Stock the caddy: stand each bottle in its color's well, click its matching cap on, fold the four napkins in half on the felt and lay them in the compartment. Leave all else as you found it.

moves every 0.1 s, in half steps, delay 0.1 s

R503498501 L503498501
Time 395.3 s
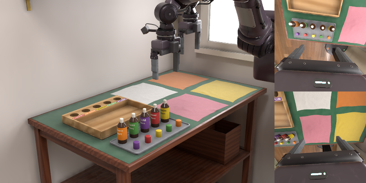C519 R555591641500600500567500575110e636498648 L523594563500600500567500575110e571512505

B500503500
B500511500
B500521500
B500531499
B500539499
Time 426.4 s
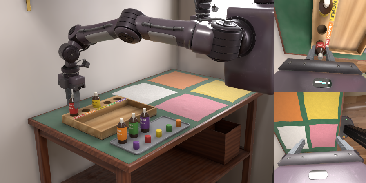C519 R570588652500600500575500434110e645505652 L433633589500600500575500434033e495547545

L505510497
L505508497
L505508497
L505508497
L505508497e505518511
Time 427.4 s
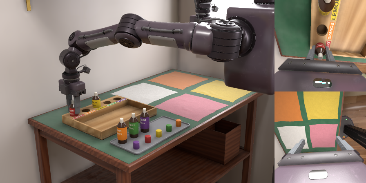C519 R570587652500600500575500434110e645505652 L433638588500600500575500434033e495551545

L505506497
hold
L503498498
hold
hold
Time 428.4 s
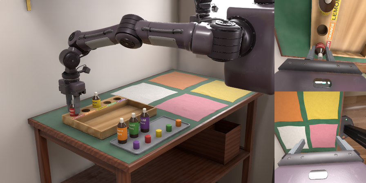C519 R570588652500600500575500434110e645505652 L433638589500600500575500434033e495551546

hold
hold
hold
hold
hold
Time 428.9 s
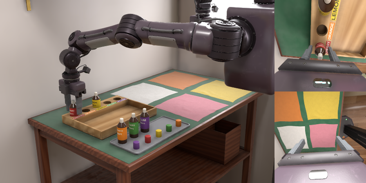C519 R570588652500600500575500434110e645505652 L433638589500600500575500434054e495551546

hold
L505478497
L505456497
L502436496
L508428495
L534434486
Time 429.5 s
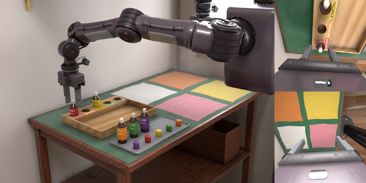C519 R570588652500600500575500434110e645505652 L433626589500600500575500434054e495544544

L559452474
L575472469
L586490467
L591498468e492488420
L592500470e498488430
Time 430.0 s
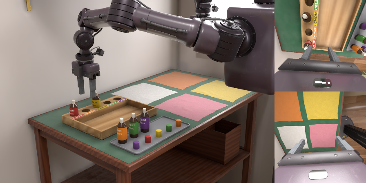C519 R570587651500600500575500434110e645505652 L453619581499600500575501434054e490533518

L591500468e502488440
L593500467e505486449
L593502467e506492454
L593502467e505498456
L593500467
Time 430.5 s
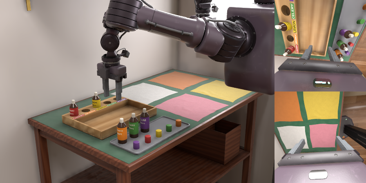C519 R570588651500600500575500434110e645505652 L479619572499600500575501434054e491531501

L591500468
L590502466
L588506467
L568534476
L539566487e490522511
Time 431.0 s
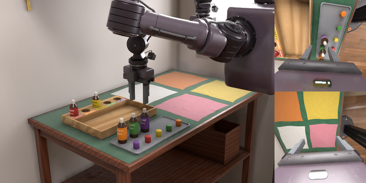C519 R570587651500600500575500434110e645505652 L502623564499600500575501434054e492534494

L517574494e489522516
L505564497e490528514
L502548499
L502532499
L503516498
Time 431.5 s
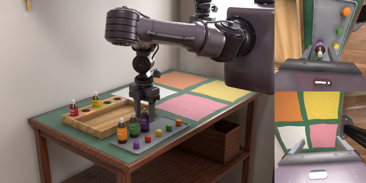C519 R570588652500600500575500434110e645505652 L503639563500600500575500434054e490540497

hold
hold
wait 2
L500498500
L498498501
L499498503
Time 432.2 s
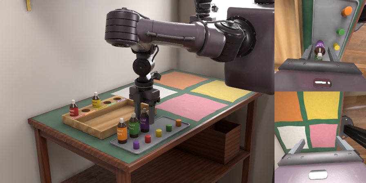C519 R570588652500600500575500434110e645505652 L503639563500600500575500434054e490541497

hold
hold
L501498497500502500460
L501498497500502500460
L502498499501500502460
hold
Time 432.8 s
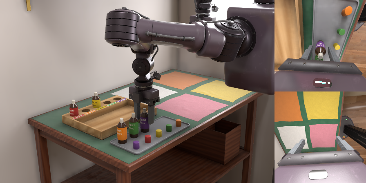C519 R570588651500600500575500434110e645505652 L503639564500600500574500433048e490541497

L502500499500500500460
hold
L502500499
hold
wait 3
L502480499
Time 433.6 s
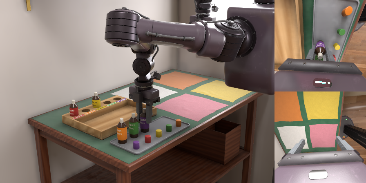C519 R570588652500600500575500434110e645505652 L503639564499600500575501433033e490541497

L500460500
L498442504
L494434509
L476450529
L455474552e496478550
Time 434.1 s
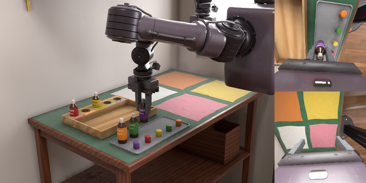C519 R570587651500600500575500434110e645505652 L501626566499600500575501433033e491536497

L447490565e495480563
L450494570e496488569
L463496576e498494575
L475496580e502496582
L486498582e507498586
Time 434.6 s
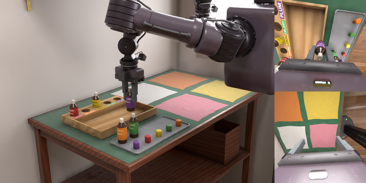C519 R570588652500600500575500434110e645505652 L489624585500600500574500433033e490532517

L494498584e512502590
L498498587e517504586
L497500585e523508588
L494500584e530510588
L489500583e535516589
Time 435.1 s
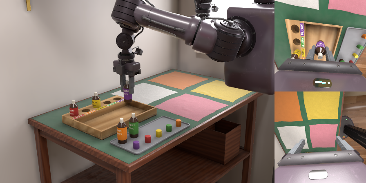C519 R570588652500600500575500434110e645505652 L486625609500600500574500433033e496534541

L473504577e541520587
L460510568
L456510554
L461508539
L468506525
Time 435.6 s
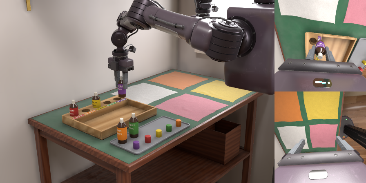C519 R570588652500600500575500434110e645505652 L478627629500600499574500433033e508541563

L479502516
L492498505
L499498498
hold
hold
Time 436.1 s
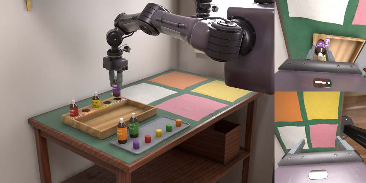C519 R570588652500600500575500434110e645505652 L473628633500600500574500433033e513545569

hold
hold
hold
L504500488
hold
L504498491
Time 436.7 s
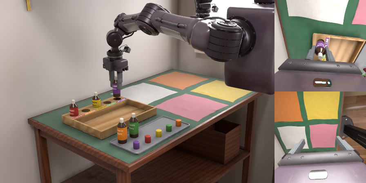C519 R570588652500600500575500434110e645505652 L474628632499600500574500433033e512545567

hold
hold
hold
L501500494
L503504493
L503506493
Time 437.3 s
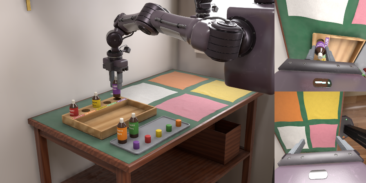C519 R570588652500600500575500434110e645505652 L474629632500600500574500433033e512545567

L503508493
L503510493503498501500
L503510493
L503510493
L502510496
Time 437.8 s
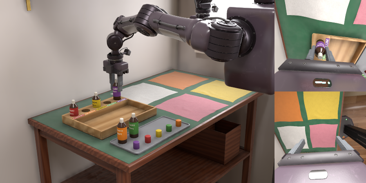C519 R570588652500600500575500434110e645505652 L474632632499600501575501434033e510546566

L502508496
L504508495
L503508493
L501510494
L501510494
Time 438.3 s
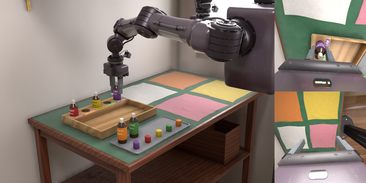C519 R570588652500600500575500434110e645505652 L474635632499600501575501434033e510548566

L504510495
L504508495
L501508494
L501508494
L504508495
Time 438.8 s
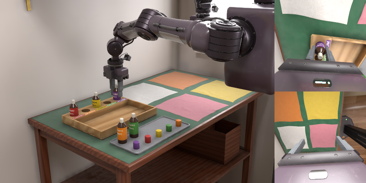C519 R570588652500600500575500434110e645505652 L474638632499600501575501434033e510550567

L504506495
L503504493
hold
L502498496
hold
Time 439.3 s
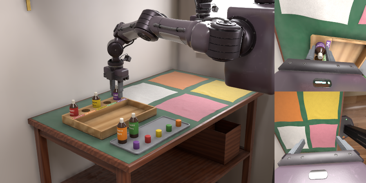C519 R570588652500600500575500434110e645505652 L474638632499600501575501434033e511550567

hold
L503498493
hold
hold
L503498493500500500521
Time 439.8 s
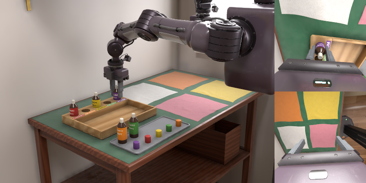C519 R570588652500600500575500434110e645505652 L474638632499600501575501434033e511550567

hold
hold
L501498494
hold
hold
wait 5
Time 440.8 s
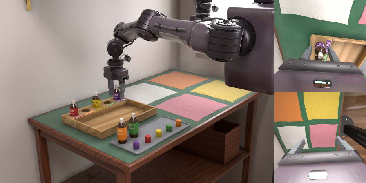C519 R570588652500600500575500434110e645505652 L474638632499600501575501434054e511550567

L502498496
hold
hold
hold
L503480493
L503456493
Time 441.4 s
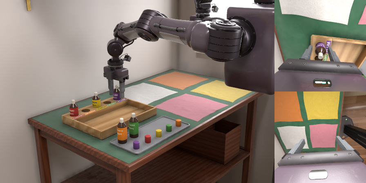C519 R570588652500600500575500434110e645505652 L474638632499600501575501434054e511549567

L503436493499502498500
L504428488
L508434469
L515450441
L518472420e446450416
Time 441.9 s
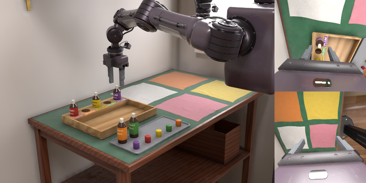C519 R571588652500600500575500434110e645505652 L475621628500600500574500433054e505537557

L520492409e452462410
L524500407499500498500e459478410
L525500408
L525500408
L525500408
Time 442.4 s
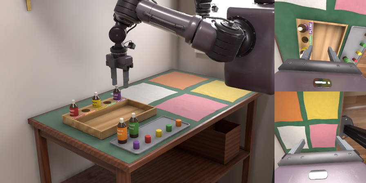C519 R570588652500600500575500434110e645505652 L481619604500600500574500433054e493530530

L523498409
L522500408
L523500409e497500417
L525500408
L525498408
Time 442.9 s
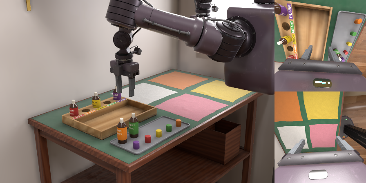C519 R570588652500600500575500434110e645505652 L487619579500600500574500433054e491531504

L523500409
L523502409
L522512415
L516540440
L510568467e501522487
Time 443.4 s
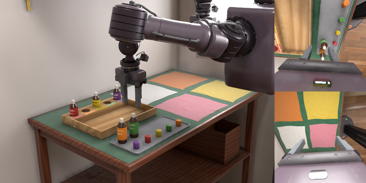C519 R570587651500600500575500434110e645505652 L493621555500600501574500433054e495539482

L504572488e494518509
L502560499e490522511
L502544499
L503528498
L503512498
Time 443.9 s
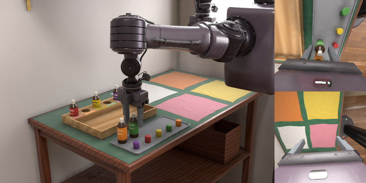C519 R570588652500600500575500434110e645505652 L493638552501600500574499433054e493543483

L502502499
hold
hold
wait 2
L502498503
L502498506
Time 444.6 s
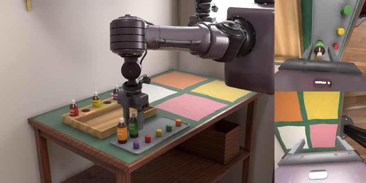C519 R570588651500600500575500434110e645505652 L493639552500600500574500433054e493544484

hold
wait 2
L502498499500500500460
L502498499500500500460
L502498499500500500460
hold
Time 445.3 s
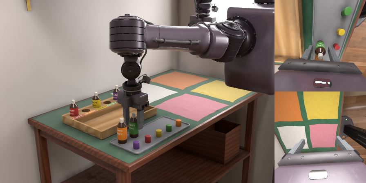C519 R570588651500600500575500434110e645505652 L493639553501600500574499433048e493543484

L502498499501500502460
hold
hold
hold
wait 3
L502480499
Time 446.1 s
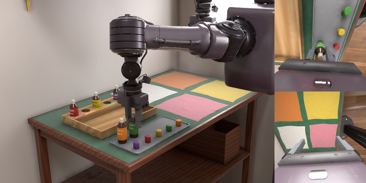C519 R570588651500600500575500434110e645505652 L493639553500600500574500433033e493543484

L502458499
L499442503
L495436510
L474450531e493468538
L455472552
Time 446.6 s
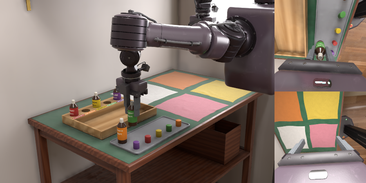C519 R570587651500600500575500434110e645505652 L490625556500600500574500433033e494539485

L448488567
L451496572500500500500
L463498576
L477496579
L488496581
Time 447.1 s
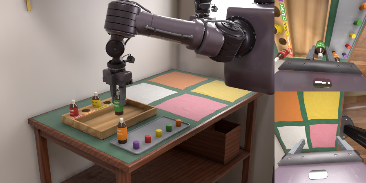C519 R570588652500600500575500434110e645505652 L478624576501600500574499433033e490534506

L494498584e503492593
L497498588
L497498588
L495500586
L489500583
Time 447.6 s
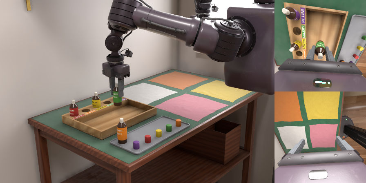C519 R570588652500600500575500434110e645505652 L476624601501600500574499433033e492534531

L476504577
L463510569
L458510553
L461510539
L469506527
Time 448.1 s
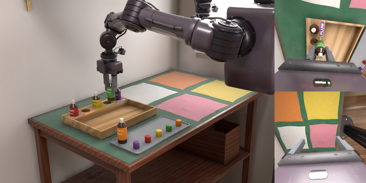C519 R570588652500600500575500434110e645505652 L467627619501600500574499433033e501541554

L480502517
L490498506
hold
hold
hold
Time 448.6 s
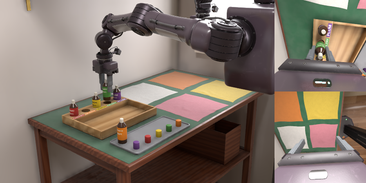C519 R570588652500600500575500434110e645505652 L464628622500600500574500433033e505544560

hold
hold
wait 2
L504500491
hold
L505498492
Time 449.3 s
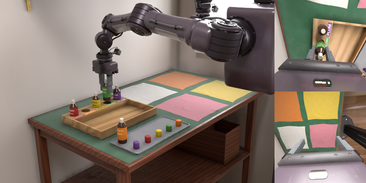C519 R570588652500600500575500434110e645505652 L463628621500600500574500433033e505544559

hold
hold
hold
L502500496
L502504496
L504506495
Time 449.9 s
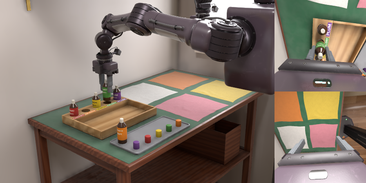C519 R570588652500600500575500434110e645505652 L464628621500600500574500433033e504544559

L504508495
L504508495
L502508496
L502510496
L504510495
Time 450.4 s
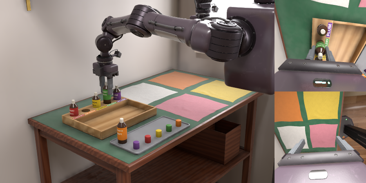C519 R570588652500600500575500434110e645505652 L464631621500600500574500433033e504545559

L504508495
L501508494
L502510496
L502510496
L504508495
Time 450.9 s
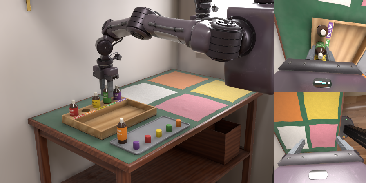C519 R570588652500600500575500434110e645505652 L464634621500600500574500433033e504547560

L504508495
L504510495
L502510496
L502508496
L504508495
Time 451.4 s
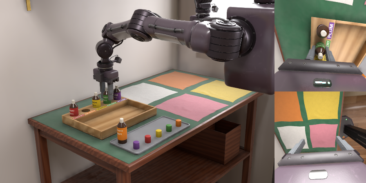C519 R570588652500600500575500434110e645505652 L464637621500600500574500433033e504549560

L504506495
L501504494
L501506494
L502498496
hold
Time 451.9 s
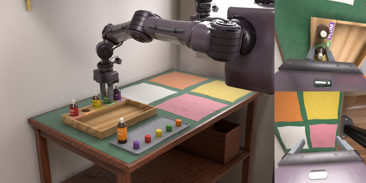C519 R570588652500600500575500434110e645505652 L464638621500600500574500433033e505550560

hold
hold
hold
hold
L503498493500500500521
hold
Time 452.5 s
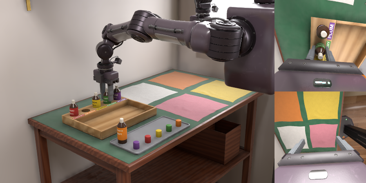C519 R570588652500600500575500434110e645505652 L464638622500600500574500433033e504549560

hold
hold
hold
hold
hold
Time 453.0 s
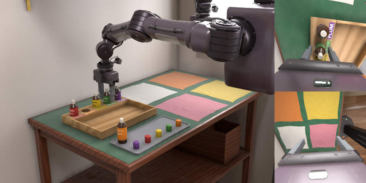C519 R570588652500600500575500434110e645505652 L464638621500600500574500433054e504549560

hold
L502480496
L502456496
L502436496
L505428490
L508436469
